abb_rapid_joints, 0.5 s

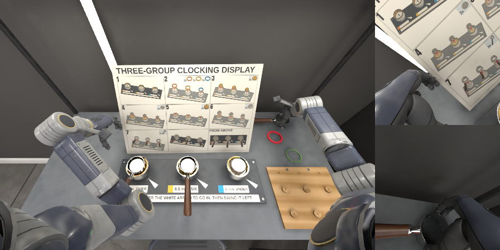R joints 54 59 -72 49 37 -48 30, 623 -489 25, 0 0 -100, 87 -49 0, 60, tips 16 8 125, 24 83 125, 6 84 125, -10 43 56, -22 42 51. L joints -20 24 55 112 7 -99 -44, 453 298 120, 0 0 -100, -98 17 0, 80, tips 15 1 124, 23 -94 126, 6 -95 125, -10 -40 66, -22 -39 59. Torso joints 663. Base. Head 0 53. Camera 108 -1 658, 60 0 -80, 0 -100 0
T_ROB_R: MoveAbsJ [53.6,58.6,-71.6,49.1,37.3,-48.3,29.9], vmax, fine, tool0;
T_ROB_R: g_MoveTo 59.9;
T_ROB_R: Set_thumb [15.6,8.4,124.6];
T_ROB_R: Set_index [23.9,83.1,125.5];
T_ROB_R: Set_middle [5.7,83.6,125.0];
T_ROB_R: Set_ring [-10.0,42.9,55.8];
T_ROB_R: Set_little [-21.8,41.9,51.0];
T_ROB_L: MoveAbsJ [-20.5,24.2,55.4,111.6,6.8,-99.1,-44.5], vmax, fine, tool0;
T_ROB_L: g_MoveTo 80.5;
T_ROB_L: Set_thumb [15.4,1.1,124.1];
T_ROB_L: Set_index [23.3,-94.1,125.6];
T_ROB_L: Set_middle [6.0,-94.7,125.1];
T_ROB_L: Set_ring [-10.1,-40.3,65.6];
T_ROB_L: Set_little [-21.6,-39.4,59.3];
Set_torso [663.1];
Set_base [0.0,0.0,0.0];
Set_head [0.0,53.0];

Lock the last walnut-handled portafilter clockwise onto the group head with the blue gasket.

T_ROB_R: MoveAbsJ [55.3,61.3,-69.9,54.5,38.1,-54.5,29.8], vmax, fine, tool0;
T_ROB_R: g_MoveTo 45.4;
T_ROB_R: Set_thumb [18.4,53.0,112.6];
T_ROB_R: Set_index [21.8,59.4,121.5];
T_ROB_R: Set_middle [5.4,59.9,119.0];
T_ROB_R: Set_ring [-10.1,43.3,55.5];
T_ROB_R: Set_little [-21.1,41.1,51.5];
T_ROB_L: MoveAbsJ [-20.5,24.1,55.5,111.6,6.9,-99.1,-44.5], vmax, fine, tool0;
T_ROB_L: g_MoveTo 80.6;
T_ROB_L: Set_thumb [15.7,1.4,124.2];
T_ROB_L: Set_index [23.3,-94.3,125.6];
T_ROB_L: Set_middle [6.3,-94.5,125.1];
T_ROB_L: Set_ring [-10.1,-40.3,65.3];
T_ROB_L: Set_little [-21.3,-39.4,59.0];
Set_base [-0.2,0.0,0.0];
